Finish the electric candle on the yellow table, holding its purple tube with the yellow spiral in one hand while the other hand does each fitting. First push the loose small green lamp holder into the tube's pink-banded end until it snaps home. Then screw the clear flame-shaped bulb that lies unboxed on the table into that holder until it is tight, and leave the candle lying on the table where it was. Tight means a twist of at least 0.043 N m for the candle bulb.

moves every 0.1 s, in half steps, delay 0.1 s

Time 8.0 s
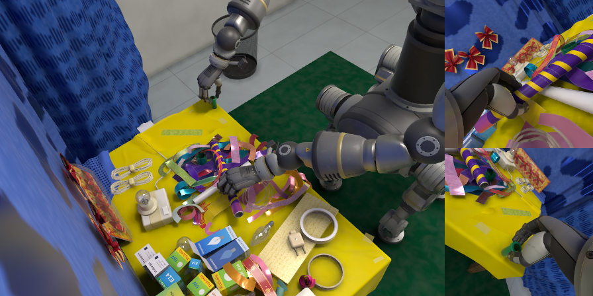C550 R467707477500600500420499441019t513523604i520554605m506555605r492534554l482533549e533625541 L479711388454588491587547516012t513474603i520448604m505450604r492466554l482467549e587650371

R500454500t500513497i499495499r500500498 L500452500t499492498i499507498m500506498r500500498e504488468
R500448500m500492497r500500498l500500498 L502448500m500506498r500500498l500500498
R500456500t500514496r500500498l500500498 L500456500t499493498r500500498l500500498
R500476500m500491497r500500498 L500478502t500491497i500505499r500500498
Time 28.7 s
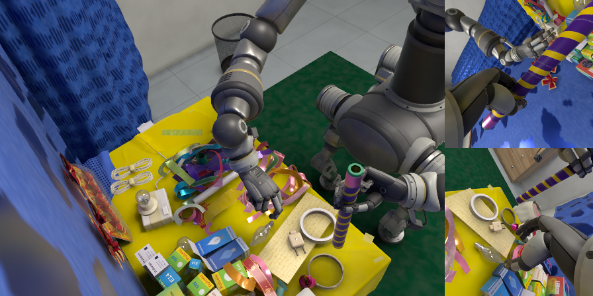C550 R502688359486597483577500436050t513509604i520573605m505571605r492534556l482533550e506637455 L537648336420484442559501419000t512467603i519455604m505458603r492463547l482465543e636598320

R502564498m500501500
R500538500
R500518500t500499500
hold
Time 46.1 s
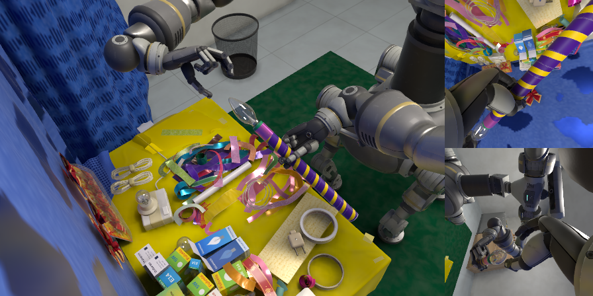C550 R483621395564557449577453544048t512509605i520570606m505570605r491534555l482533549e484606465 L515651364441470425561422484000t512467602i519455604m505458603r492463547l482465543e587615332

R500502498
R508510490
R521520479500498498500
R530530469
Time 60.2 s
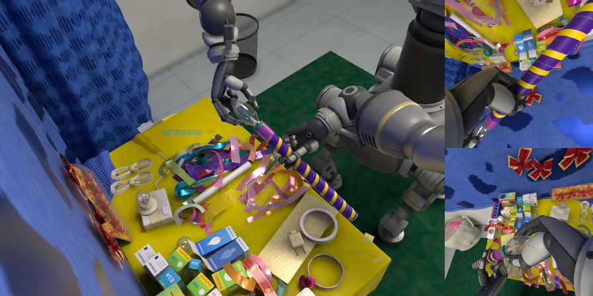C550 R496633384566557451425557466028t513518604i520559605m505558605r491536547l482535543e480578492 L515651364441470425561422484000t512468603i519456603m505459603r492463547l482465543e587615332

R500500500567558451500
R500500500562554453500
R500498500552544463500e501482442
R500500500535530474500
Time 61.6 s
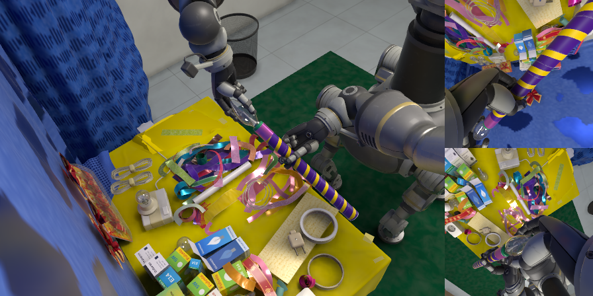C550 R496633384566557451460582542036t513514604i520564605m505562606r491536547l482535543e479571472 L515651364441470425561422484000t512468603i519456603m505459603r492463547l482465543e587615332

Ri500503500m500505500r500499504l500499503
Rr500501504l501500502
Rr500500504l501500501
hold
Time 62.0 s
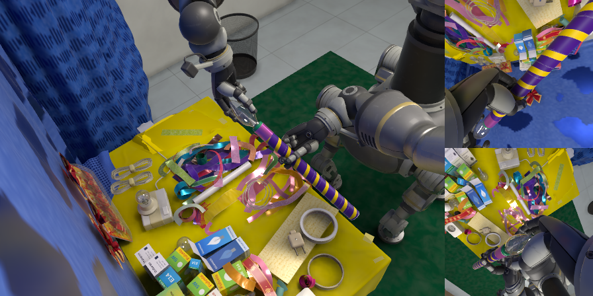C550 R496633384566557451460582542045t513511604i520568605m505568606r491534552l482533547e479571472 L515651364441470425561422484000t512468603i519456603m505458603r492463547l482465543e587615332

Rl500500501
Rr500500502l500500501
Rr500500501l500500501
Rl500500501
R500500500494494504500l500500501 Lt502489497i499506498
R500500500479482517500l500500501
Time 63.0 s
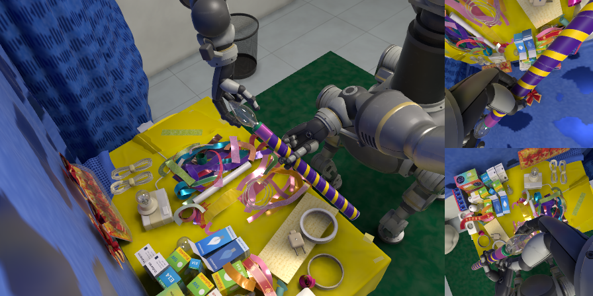C550 R496633383566557451435576500045t513511604i520568605m505568606r492534555l482533549e479572480 L515651364441470425561422484000t512468603i520455604m505458603r492463547l482465543e587615332

R500500500433442551500
R500500500433442551500e509536555
R502500500440448545500e508522538
R502500500452460534500
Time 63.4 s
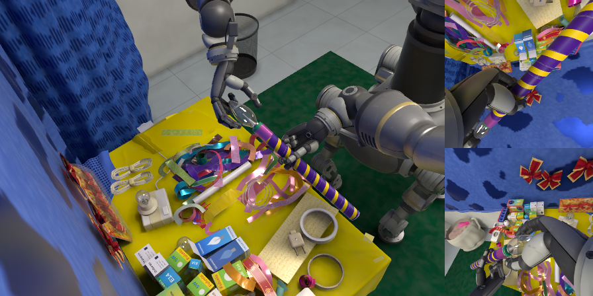C550 R496633384566558452427533440045t513511604i520568605m505568606r492534555l482533550e480580494 L515651364441470425560422484000t512468603i520455604m505458603r492463547l482465543e587615332

R500500500465470524500
R498500500469474522500e509554520
R498500498469474522500
R500502500469472524500
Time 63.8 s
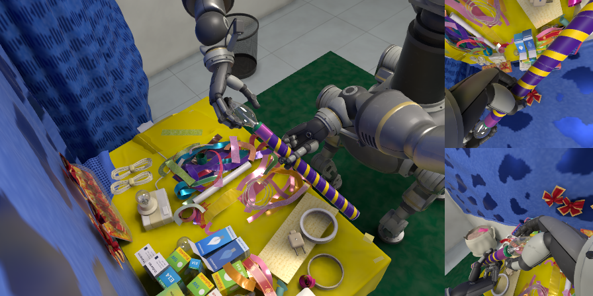C550 R496633384566557451440501420045t513511604i520568605m505568606r492534555l482533550e481586499 L515651364441470425560422484000t512468603i520455604m505458603r492463547l482465543e587615332

R500500500467470526500
R502500502467470526500
R500500500465470526500
R500498500456462532500
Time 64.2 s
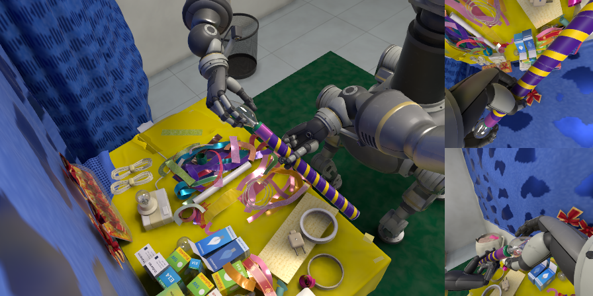C550 R496633384566557452461472412045t513511604i520568605m505568606r492534555l482533550e487606502 L515651364441470425560422484000t512468603i520455604m505458603r492463547l482465543e587615332

R500500500448456539500
R500500500442450545500 Lt503489496i498507497m500503499
R500500498436446547500
R500500498433442549500
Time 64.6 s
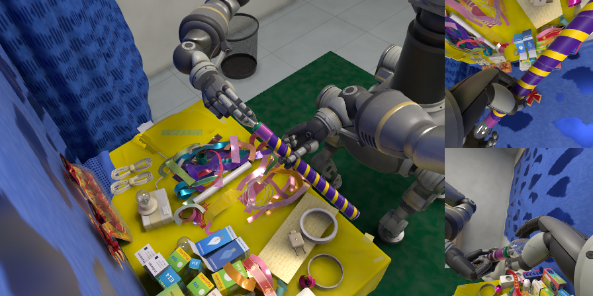C550 R496633384566558452504433426045t513511604i520568605m505568606r492534555l482533550e494624494 L515651364441470425560422484000t513468603i520456604m505458604r492463547l482465543e587615332

R500500500433442551500
R502500500433440553500e491490405
R502502500433440553500
R500500500433440551500e484464413
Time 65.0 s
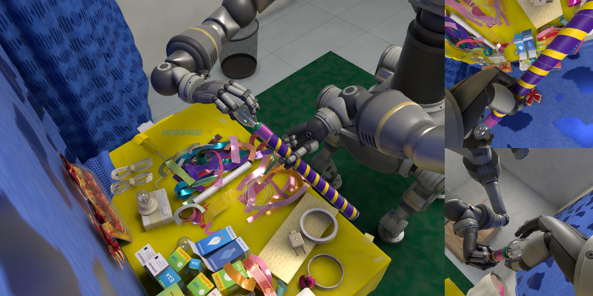C550 R496633383566557451555419479045t513511604i520568605m505568606r492534555l482533550e495628475 L515651364441470425561422484000t513467603i520455604m505458604r492463547l482465543e587615332

R502500502433442551500
R500498502440446545500e489458439
R500500500450456538500
R500500500467470526500e491472478
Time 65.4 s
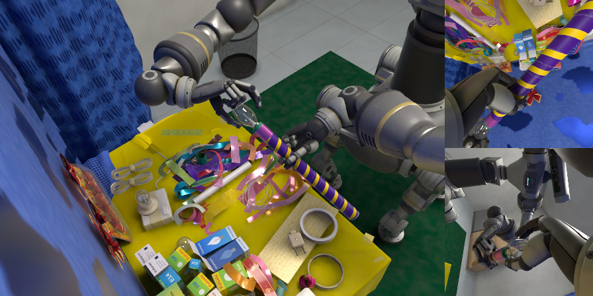C550 R496633384566557451575447540045t513511604i520568605m505568606r492534555l482533550e492621458 L515651364442470425561422484000t513467603i520455604m505458604r492463547l482465543e587615332

hold
hold
R500498500500500500500
R500498500
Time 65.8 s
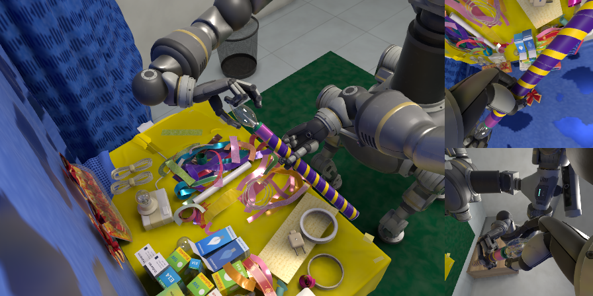C550 R496633384566557451575458551045t513511604i520568605m505568606r492534555l482533550e491617455 L515651364441470425561422484000t513467603i520455604m505458604r492463547l482465543e587615332

R498500500500498500500
R496502498502496498500e497486490 Lt501490497m499504498
R496500496t500504500i500497500m500496500e497484490
Rt500505500i500495500m500494500e498492496
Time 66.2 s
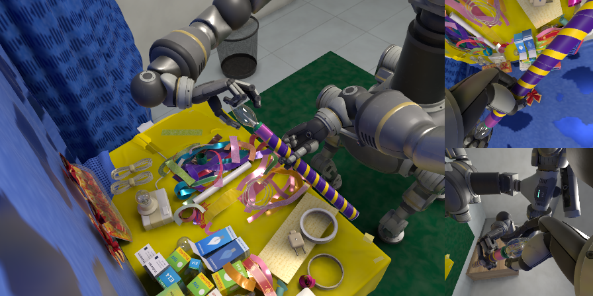C550 R495633383567557453573457553045t513511604i520568605m505568606r492534555l482533550e491616454 L515651364441470425561422484000t513467603i520455604m505458604r492463547l482465543e587615332

Rt500505500i500495500
Rt500504500i500495500m500494500
Rt500504500i500495500m500494500
Rt500504500i500495500m500494500
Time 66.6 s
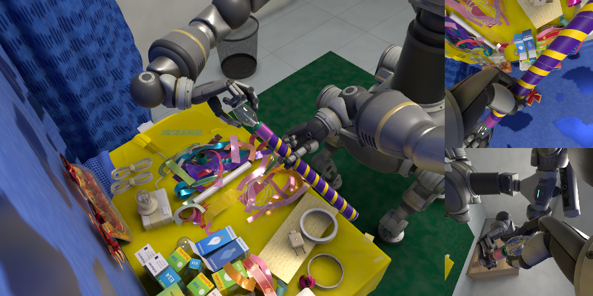C550 R495633383567557453573457553033t513516605i520562605m505561606r492534555l482533550e491615453 L515651364441470425560422484000t513468603i520455604m504458604r492463547l482465543e587615332

Rt500499500i500495500
Rt500504500i500499500m500498499
Rt501510498i499497499m500496498r500500498l500500499
Rt501517497i499496499m500495498l500500498
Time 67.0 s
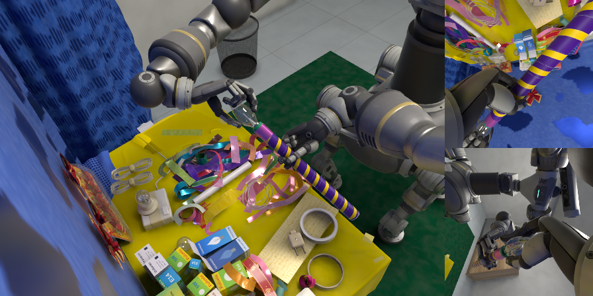C550 R495633383567557453573457553031t513515605i520559606m505558606r492534555l482533550e491615453 L515651364441470425561422484000t513468603i520455604m504458604r492463547l482465543e587615332

R500500500508508492500t501515497i499495499m500494498r500500497
R500500500525520483500t501515497i499492499m500492498l501500498
R500502500541534472500i499492498r500500498l501501498
R500500500556548461500r500500498e501530556
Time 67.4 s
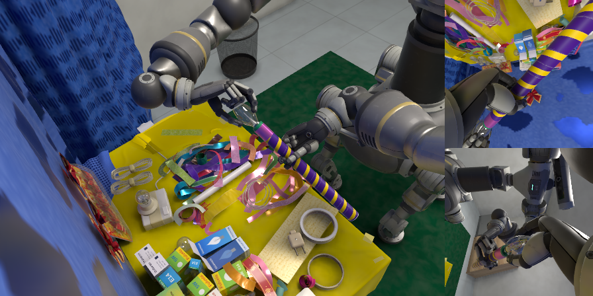C550 R495633383567557453574445539029t513518605i520559606m505558606r492534552l482533547e491616455 L515651364441470425560422484000t513468603i520455604m504458604r492463547l482465543e587615332

R500500500564556453500
R500500500564556453500r500500498l500500498
R502500500564556453500e514536587
R502500500566556453500
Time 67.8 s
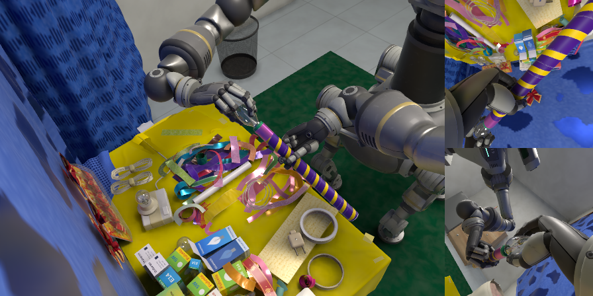C550 R495633383567557453554419478029t513517605i520559605m505558606r492534550l482534545e492623469 L515651364441470425561422484000t513468603i520455604m504458604r492463547l482465543e587615332

R500500500567558451500r500501498l500501498e516518589
R500500500566558453500
R500500500564556453500
R500500500564556453500
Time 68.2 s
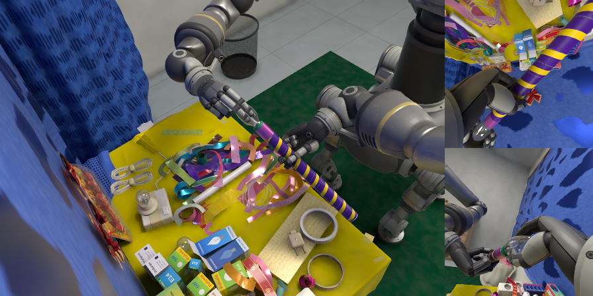C550 R496633383567558454506433426029t513517605i520559605m505558606r492534548l482535543e494626488 L515651364441470425561422484000t513468603i520455604m504458604r492463547l482465543e587615332

R500500500558552457500r500501499
R500500498550544464500e466418534
R500500498544538468500
R500500498542536470500
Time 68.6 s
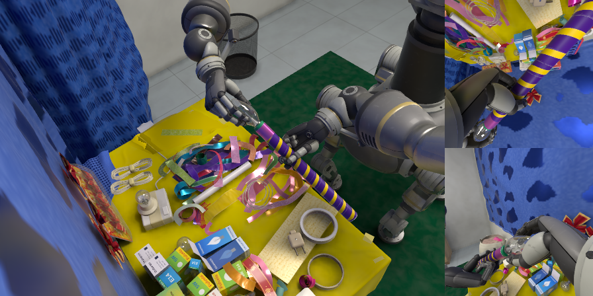C550 R496634383567557454462473412028t513517605i520559605m505558606r492535547l482535543e489612500 L515651364441470425561422484000t513468603i520455604m504458604r492463547l482465543e587615332

R500500500539534472500 Lt500489496
R500500500537532474500
R500502500535530474500e483424481
R500502500535530474500
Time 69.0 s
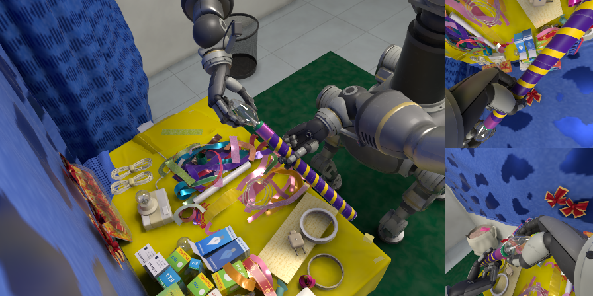C550 R496633383567557453439507421028t513517605i520559605m505558606r492535547l482535543e482593499 L515651364441470425561422484000t513467603i520455604m504458604r492463547l482465543e587615332

R500500500535530474500
R500502500535530476500
R498500498535530476500
R500498498535530476500
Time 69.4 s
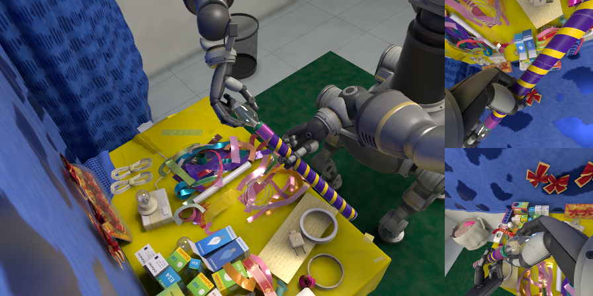C550 R496634383567557453428538442028t513517605i520559605m505558606r492535547l482535543e480584495 L515651364441470425561422484000t513467603i520455604m504458604r492463547l482465543e587615332

R500498500533530476500
R500500500533528476500e494478470
R500500500533528476500
R502500498527522481500
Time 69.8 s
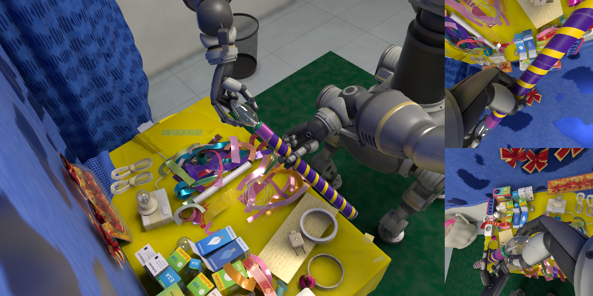C550 R496633383568557453427562471029t512517605i520559605m506558606r492535547l482535543e479580489 L515651364441470425560422484000t513467603i520456604m504458604r492463547l482465543e587615332

hold
R500500500504502498500
hold
R500500500
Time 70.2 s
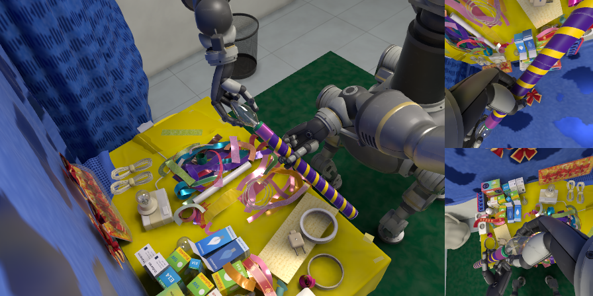C550 R496633383568557453430569482028t511517605i520559605m506558606r492535547l482535543e479578486 L515651364441470425560422484000t513467603i520456604m504458604r492463547l482465543e587615332

R500500500508508494500t504515497i499494499r499501499
R500500500523520483500
R500500500533528476500
R500500500537532474500
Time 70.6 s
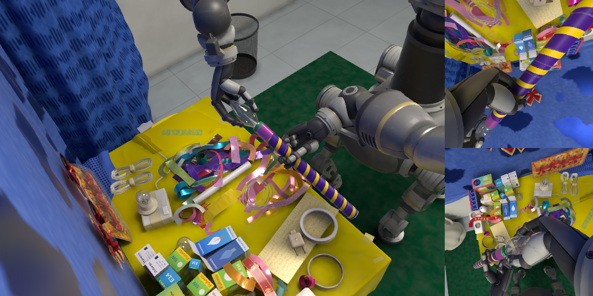C550 R496633383568557453434575497029t512517605i520559605m506558606r491536547l482535543e478577484 L515651364441470425560422484000t513467603i520456603m504458604r492463547l482465543e587615332

R502500500529524479500e500484466
R502500500514512491500 Lt499490496m500503498
hold
Rt506515497m499492497
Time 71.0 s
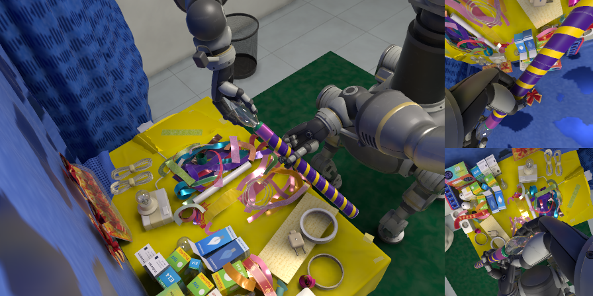C550 R496633383567557453445581519028t511518604i520559605m506558606r491536547l482535543e478574477 L515651364441470425560422484000t513467603i520456603m504459603r492463546l482465543e587615332

hold
Rt503507499i499496500m500496499
Rt499500500i500499500m501500500
Rt499499500i500501500m501501500
Rt499499500
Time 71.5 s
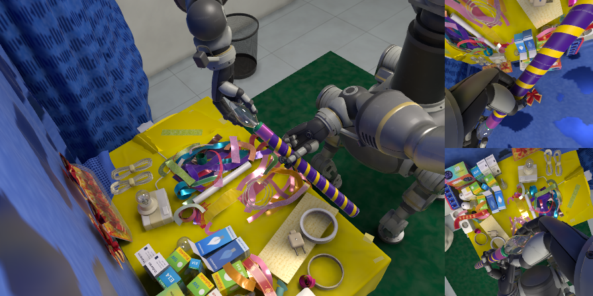C550 R496634383567557453444581519029t512517605i520560606m506558606r491536547l482535543e478574477 L515651364441470425560422484000t513467603i520457603m504459603r492463547l482465543e587615332

Ri500501500m500502500
Rt500499500i500501500
Rt500495500i500505500m500506500r500500501
Rt501493500i500508500m500509500l500498502
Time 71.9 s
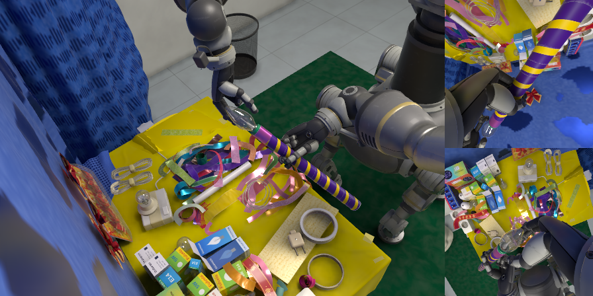C550 R496634383567557453445581519032t511516605i520561606m506560606r491536547l482535543e478574477 L515651364441470425561422484000t512466602i519457603m504459603r492463547l482465543e587615332

Rt501493500i500507500m499509500r500498505l500499504
Rt501496500r500499503
Rm499502499r500499505l500500502
Rt501500500r500499504l501499504
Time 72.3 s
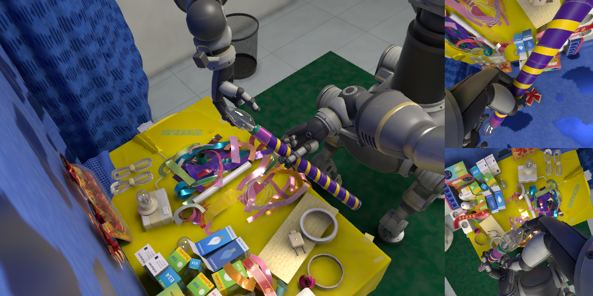C550 R496634383567557453444581519047t512509605i520569606m505569606r491535551l482533546e478574477 L515651364441470425561422484000t512467602i519457603m504459603r492463547l482465543e587615332

R490492505t501499500i499502500m500501500
R475480517m500501500r500499502
R456466534r500500501
R441456553
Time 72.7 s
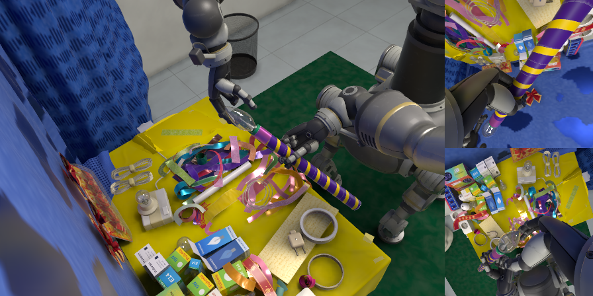C550 R493632384567557453444581519049t513508605i520570606m505570606r491534555l482532550e478574479 L515651364441470425561422484000t512467602i519457603m504459603r492463547l482465543e587615332

R440464571 L496502504504500506500
R449486590e512496579 L488504507509500514500
R459504600e518502587 L479508515517500525500
R461510604e524508587 L471508521522500533500
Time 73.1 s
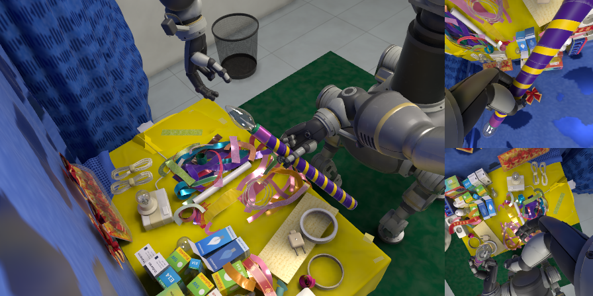C550 R481625399567557453444581519050t513508605i519571606m505570605r491534555l482532550e480572494 L514651365443469424564426482000t512467602i519457603m504459603r492463547l482465543e587617333

R465512602 L467508524526500539500
R467512598 L465506526528502543500
R472512585 L463502526530502544500
R479508563 L463494526530500544500e478526535
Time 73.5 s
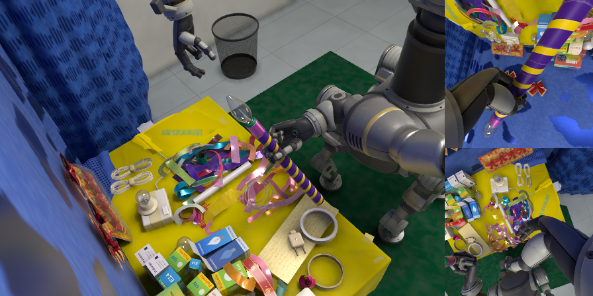C550 R473627421567557453445581519050t513508605i519571606m505570605r491534555l482532550e486575512 L508653370452469418582451470000t512466602i519457603m504459603r492463547l482465543e585624339

R488504537 L465490526530500544500e474522535
R495502516 L465488524530500542500e478522537
L465494522534498536500e480524539
R500500500 L469500522541496530500e484524539
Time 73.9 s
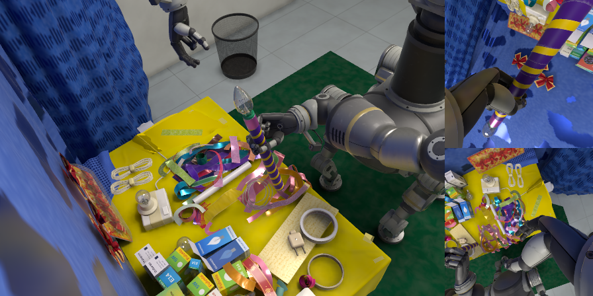C550 R470629431567557453444581519050t513508605i519571606m505570605r491534555l482532550e489576519 L500651375462474411592488463000t512466602i519457603m504459603r492463547l482465543e580630347

L473510521545496524500t499490496m500504498e488526537
L477516517547494518500e492524534
L479524515549494512500e496522532
L479528515551496513500t499490497e500520530
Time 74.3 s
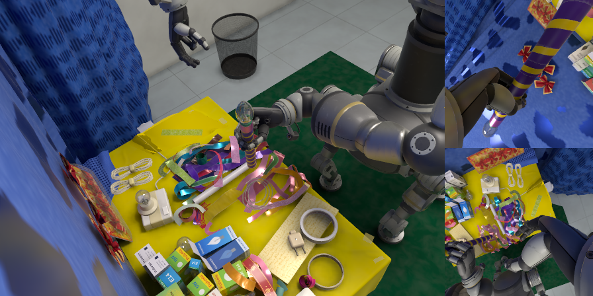C550 R470629431567557453445581519050t513508605i519571606m505570605r491534555l482532550e489576519 L494654379468497405593517468000t512466602i519458603m505459603r492463547l482465543e577635355

L479534513551496513500m500503499e502522530
L479542513552494511500e502522530
L479548511550494510500m500504498e504522530
L479552511549496512500t500489496e507520528
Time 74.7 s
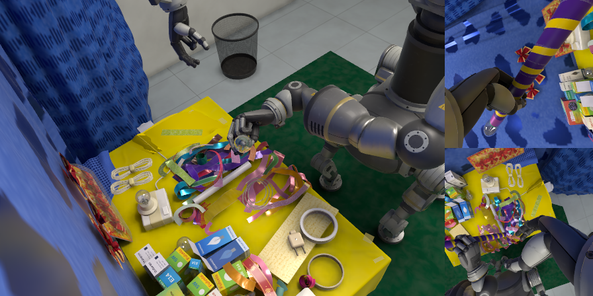C550 R470629431567557453444581519050t513508605i519571606m505570605r491534555l482532550e489576519 L489663382471531409592536483000t512466603i519458603m505459604r492463547l482465543e577640362

L481556511549496512500e507520526
L481556513552494511500e507518524
L481556511552494511500e507516522
L482554509549496512500e507514520
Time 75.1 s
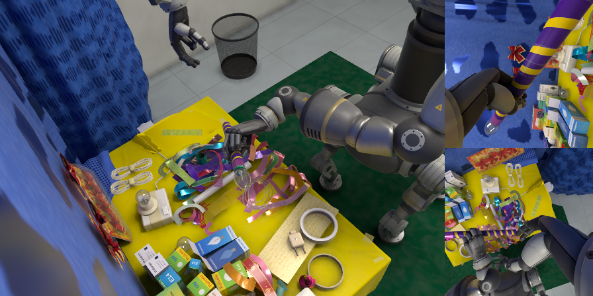C550 R470629431567557453445581519050t513508605i519571606m505570605r491534555l482532550e489576519 L485675385470560425588547503000t512466603i519458603m505459603r492463547l482465543e579644368

L482554509549496512500e507512518
L480554509551494513500e507512518
L482558509548494510500e505510520
L486564507540496510500e503510522
